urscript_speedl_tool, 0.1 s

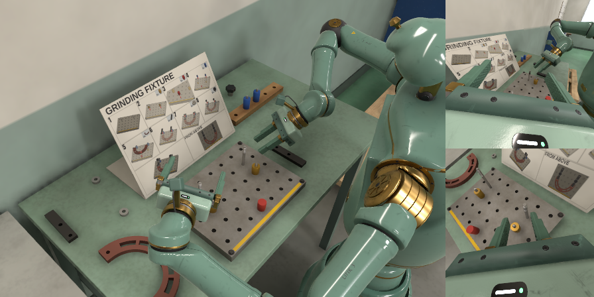R 143 837 886, -75 65 -15, -20 0 98, 43. L -37 677 625, 21 7 98, 96 16 -22, 110. Base. Camera 960, 2 70 72, 100 -3 0

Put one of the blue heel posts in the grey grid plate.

speedl(in_tool([-0.016, 0.239, -0.034, -0.38, -0.04, 0.35]), a=5) # right
rq_move(156) # right
speedl(in_tool([0.000, 0.000, 0.000, 0.00, 0.00, 0.00]), a=5) # left
rq_move(0) # left
set_base([0.000, 0.000, 0.00])
